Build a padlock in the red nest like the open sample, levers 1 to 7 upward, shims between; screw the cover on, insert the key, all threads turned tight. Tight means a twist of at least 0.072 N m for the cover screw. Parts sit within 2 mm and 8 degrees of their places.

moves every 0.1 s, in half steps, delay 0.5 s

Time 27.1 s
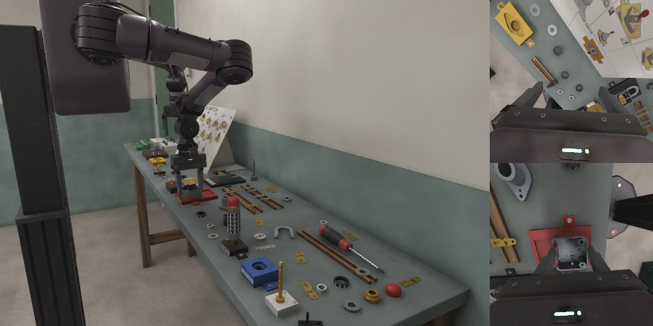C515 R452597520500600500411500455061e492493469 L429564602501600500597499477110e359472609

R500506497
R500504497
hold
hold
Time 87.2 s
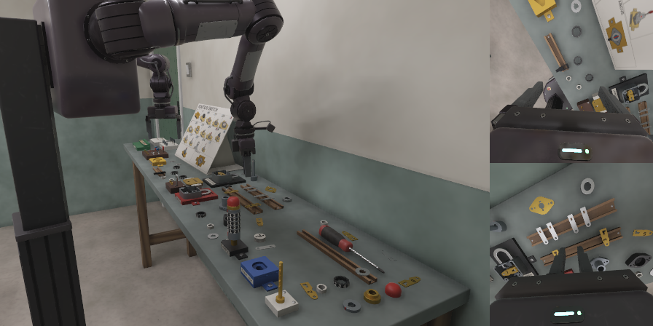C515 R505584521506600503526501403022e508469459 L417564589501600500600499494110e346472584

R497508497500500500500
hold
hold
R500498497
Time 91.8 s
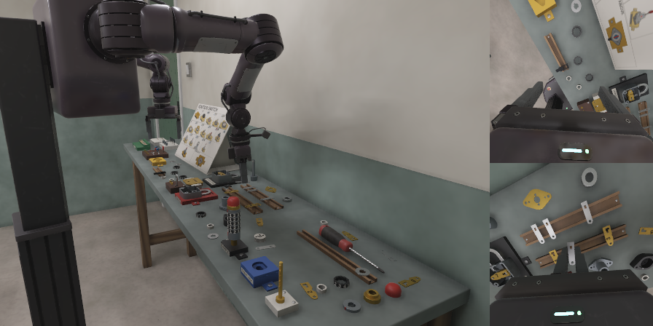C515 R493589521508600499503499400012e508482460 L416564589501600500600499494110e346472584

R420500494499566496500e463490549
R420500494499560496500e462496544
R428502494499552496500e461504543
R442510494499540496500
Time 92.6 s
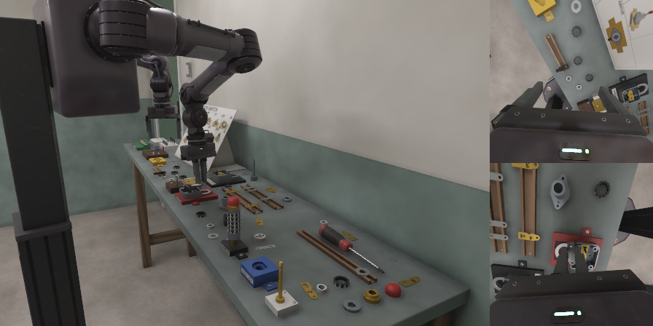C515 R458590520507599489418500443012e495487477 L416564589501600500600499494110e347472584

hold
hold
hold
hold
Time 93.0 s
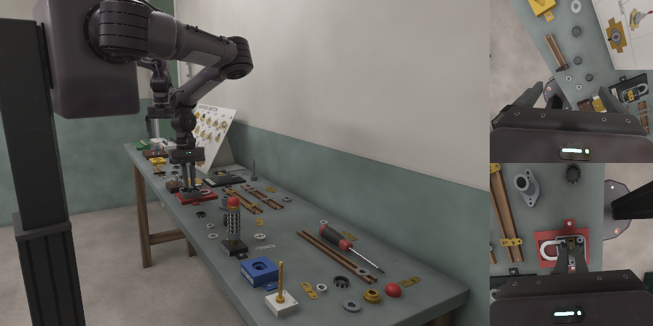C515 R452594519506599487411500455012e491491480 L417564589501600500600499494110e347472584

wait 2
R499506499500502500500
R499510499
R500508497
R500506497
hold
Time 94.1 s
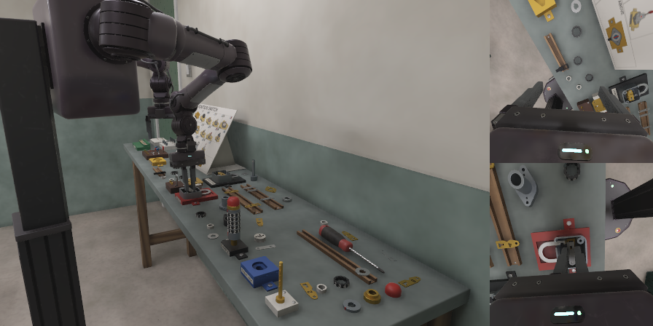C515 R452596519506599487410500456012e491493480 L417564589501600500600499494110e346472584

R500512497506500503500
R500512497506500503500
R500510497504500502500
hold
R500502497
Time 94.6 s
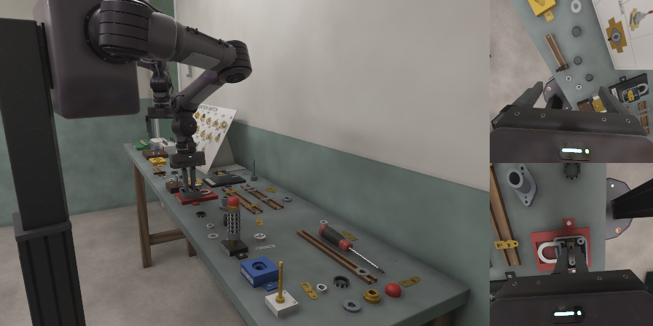C515 R452597519506599488410500456012e491493480 L417564589501600500600499494110e346472584

R500500497
hold
hold
R500498497501500501510
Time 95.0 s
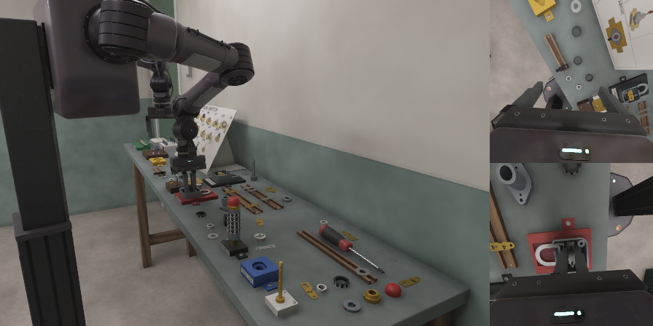C515 R452600519504600491410500456012e492495478 L417564589501600500600499494110e346472584

R500498497501500501506
hold
hold
hold
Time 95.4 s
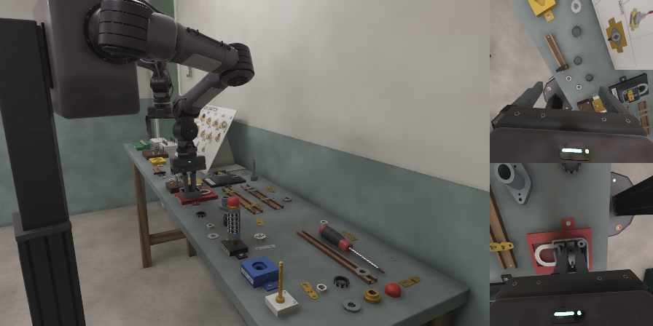C515 R452600519504600491410500456012e492495478 L417564589501600500600499494110e346472584

hold
hold
hold
R499482499
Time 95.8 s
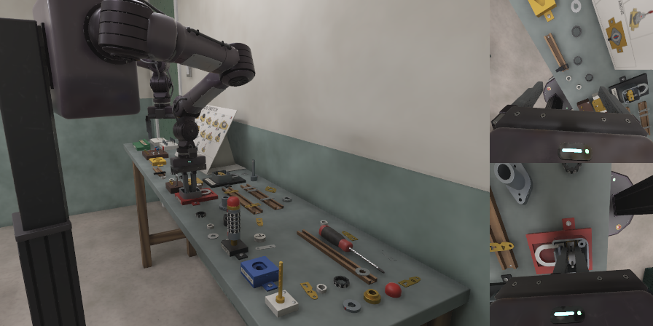C515 R452600519503600492410499456018e493495477 L417564589501600500600499494110e346472584

R500462497501500499506
R506442492
R515430483499496499500e516438496
R536436468494488497500e519422488 Le507488502
R556450455493480496500e522424479 Le507484502
R571462444492474494500e523428469
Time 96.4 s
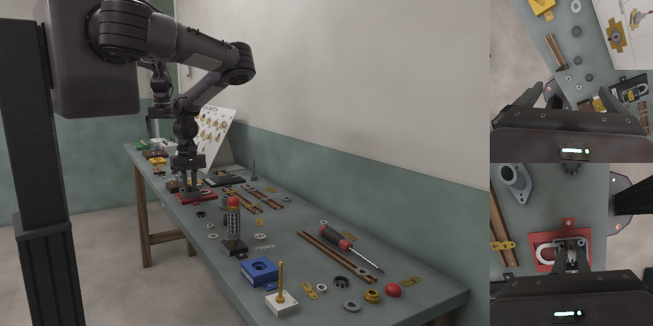C515 R452597520504600492410500456018e493494477 L417564589501600500600499494110e346472584

R578470437487468493500e522444468
R578472437485464493500e521456467 Le503500503
R577474438483464494500e516460468
R574476438483462494500e512462469
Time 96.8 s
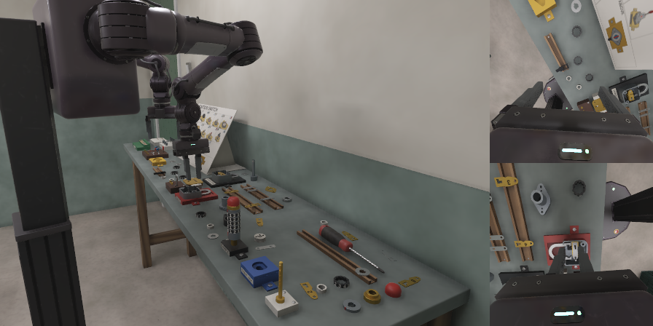C515 R458584515506599490413501450024e497482475 L417564589501600500600499494110e347472584

R574474441483462494500
R575474440480462494500
R575474440479462495500
R574474441477462497500
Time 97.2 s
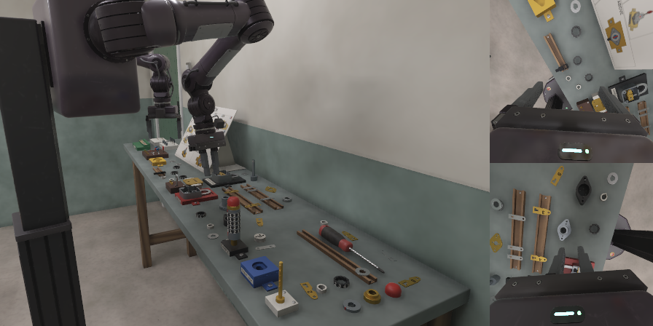C515 R475577502514598483429499430024e503468467 L417564589501600500600499494110e347471584

R575474440476464498500e502468473
R577474438477466499500e501468472
R575472440479468498500
R569474442480474499500
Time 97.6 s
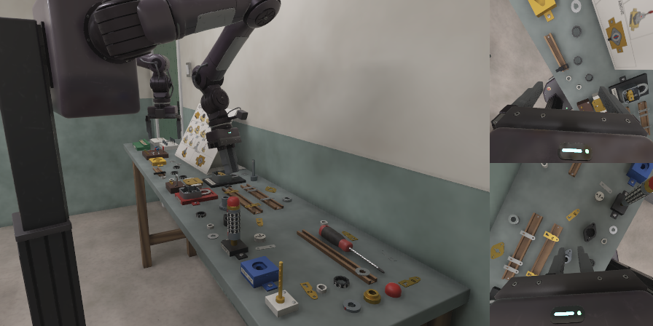C515 R492572489524594476452490413024e506460460 L417564589501600500600499494110e347472584

R565476447483478500500
R554480455489484500500
R541484464492488500500
R529490475494492500500
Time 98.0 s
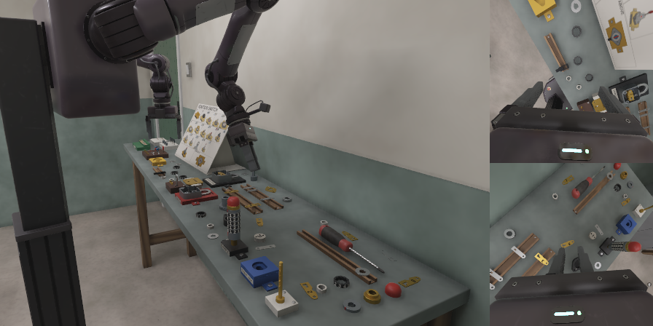C515 R509566476533589467476474406024e507453452 L417564589501600500600499494110e346472584

R516494485497496500500
R506496492
R502498496e504508499
hold
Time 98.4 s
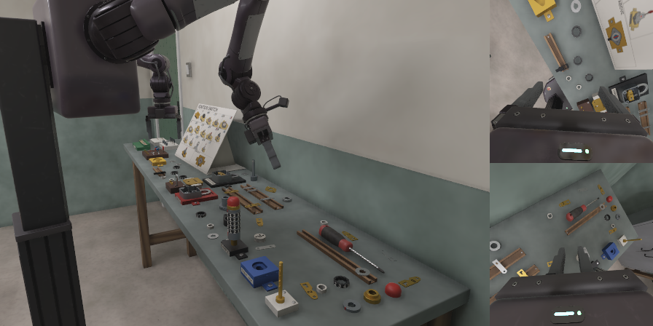C515 R522561465538585463491464407024e508448444 L417564589501600500600499494110e346472584

hold
B500500499
B499503492
B496508479
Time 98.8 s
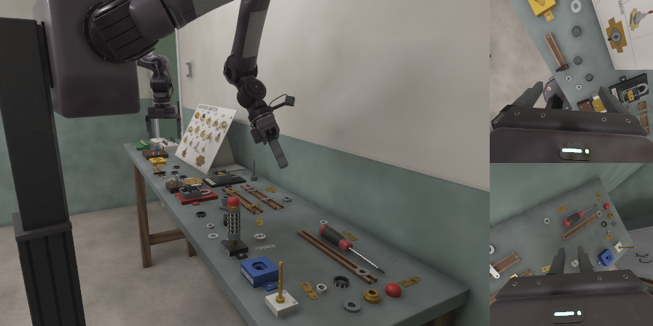C515 R525560463539584462494462408024e508447441 L417564589501600500600499494110e346472584

B493514465
B492519452
B490523442
B489526435
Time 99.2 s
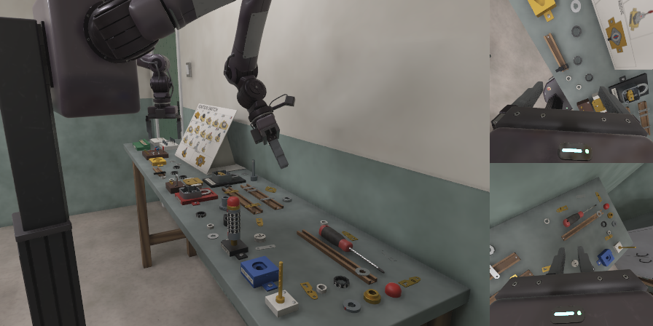C515 R525560462539584462493462408024e508448440 L417564589500600500600499493110e347472584

B488528431
B489529429
B489528430
B490525436
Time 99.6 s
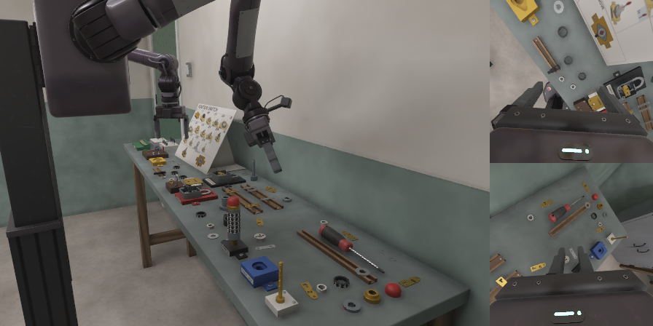C515 R518560450534584458482462409024e501448432 L426564589501600500598499482110e354472591

B491522444
B492518454
B494513467
B497507481
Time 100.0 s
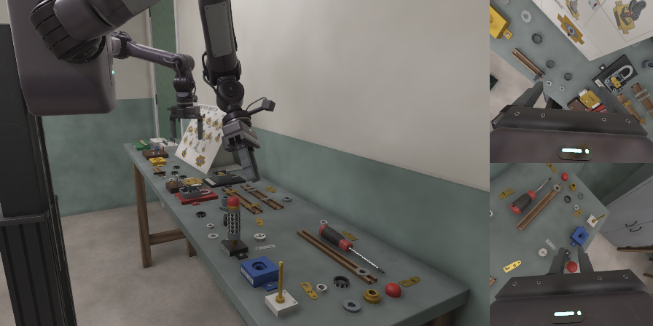C515 R500560429523584451461462416024e477448414 L444564586501600500591499459110e377472607

hold
hold
hold
hold
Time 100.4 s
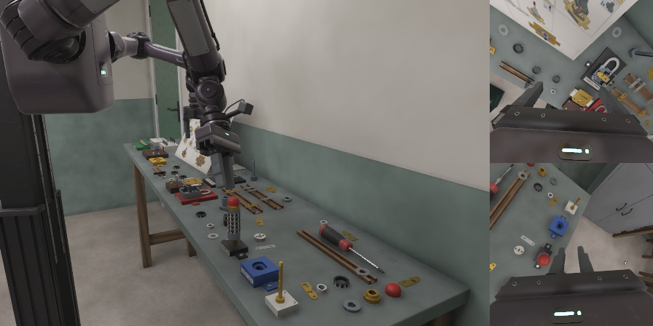C515 R487560419516584448449462423024e462448408 L454564582500600500584499446110e391471612

hold
hold
hold
hold
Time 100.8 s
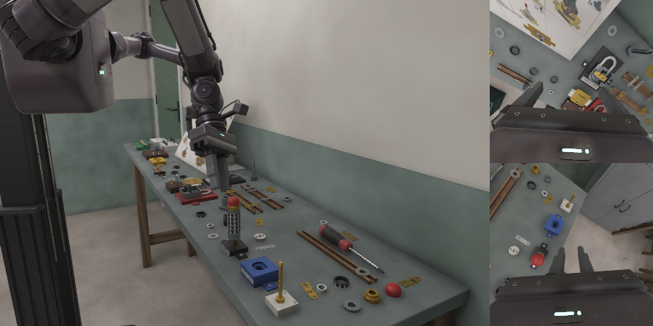C515 R486560418515584448448462423024e461448407 L455564582500600500583500445110e392471613

hold
R512510489
R529520481
R547534472
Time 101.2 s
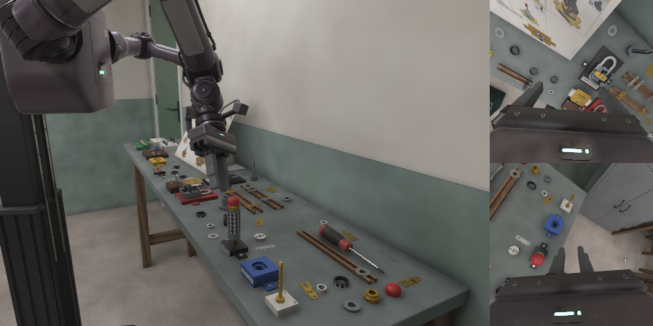C515 R486560419515584448448462424024e461448407 L455564582501600500583499445110e392472613

R566546462e516556482
R578556454e516578471
R582560450e513590471
R585560450e511598476
R582560450e510590493
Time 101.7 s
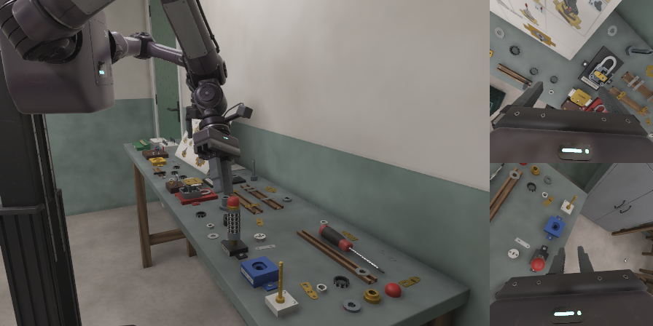C515 R491563416515584448448462423024e462451407 L455564582500600500583499445110e392472613

R575558454e508582509 Le506496500
R566552462e507574519
R547548472e506568524
R529544484501500499500e504558524
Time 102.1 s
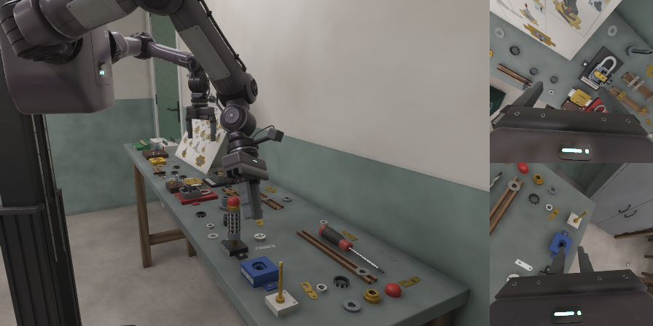C515 R509576406514584448448462424024e465470400 L455564582500600500583499445110e392472613

R511534495e501544518
R501522499e500530511
Re500518508
hold
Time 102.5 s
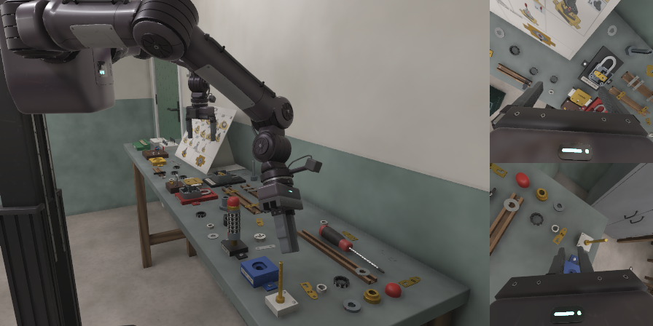C515 R523587398514584448448461424024e466482402 L455564582500600500583499445110e392472613

R497498500
hold
hold
hold
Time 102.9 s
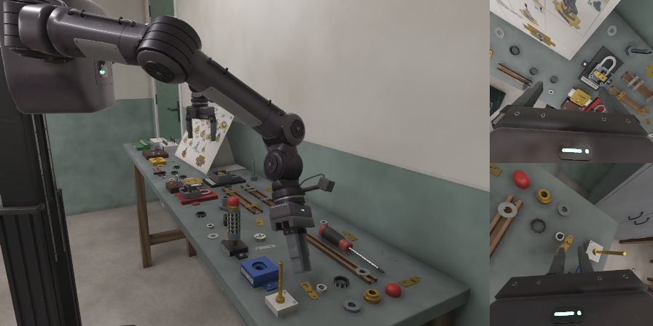C515 R527596395514584448448462424024e465491404 L455564582500600500583499445110e392472613

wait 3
R500508494
R503518489497500500500
R503522489
R503518489
R499512490
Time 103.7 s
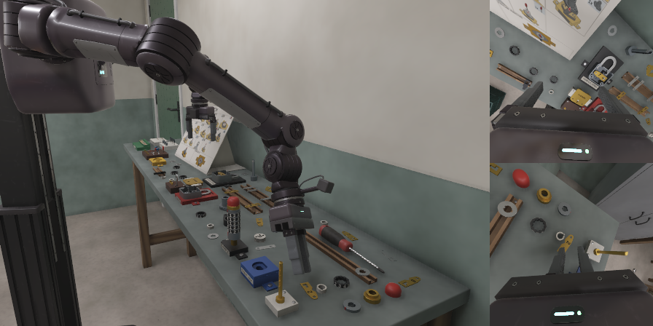C515 R527596396515584448448462424024e465491404 L455564582500600500583499445110e392472613

R499506493
hold
hold
R497502497
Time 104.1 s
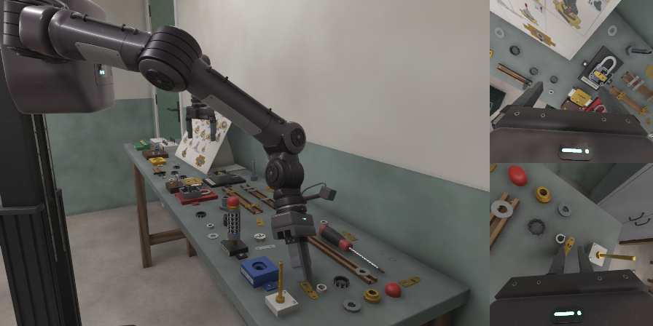C515 R529600393514584447448461424024e465495407 L455564582500600500583499445110e392472613

hold
R496502498
R496502504
R493504513
R487504524
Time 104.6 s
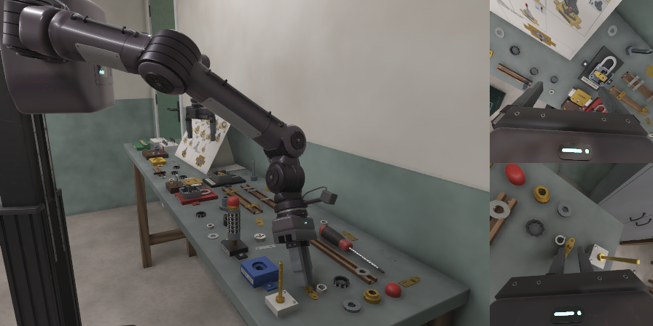C515 R529601393515584447448461424024e465496407 L455564582501600500583499445110e392472613

R484504532
R487504529
R490504521
R491504511
hold
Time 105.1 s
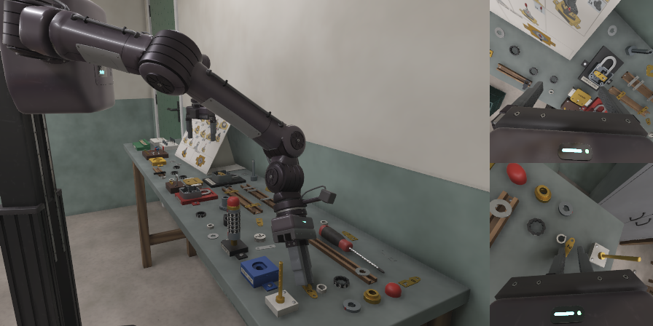C515 R528601395515583447448461424024e466496408 L455564582500600500583499445110e392472613

hold
hold
R497492500
R499480499504502502500
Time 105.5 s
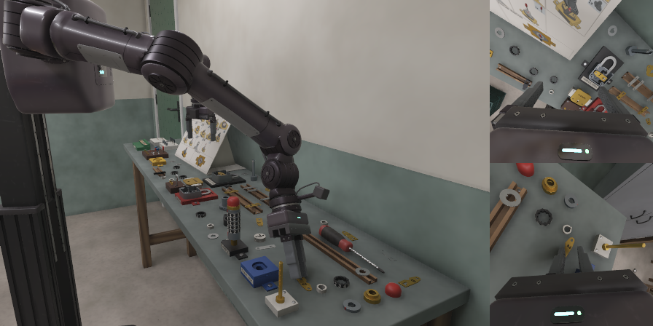C515 R527601400515583447448461424024e466496409 L455564582500600500583499445110e392472613

R500478497511510497500
R499486496519518493500
R499492496529530489500
R501494499537540490500
R501494499540546493500
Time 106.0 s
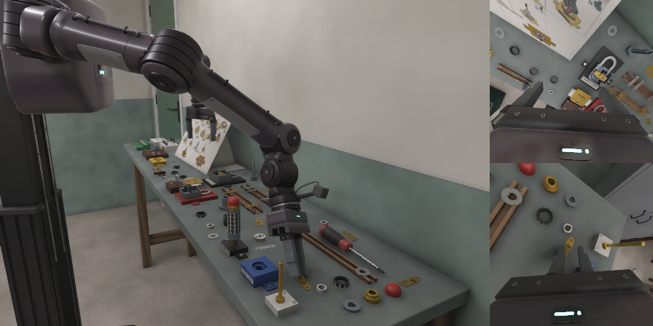C515 R527600400515584447448461424024e466495409 L455564582500600500583499445110e392472613

R500494500541548494500
R500494500538548497500
R500494500532544502503
R501494499527534505500
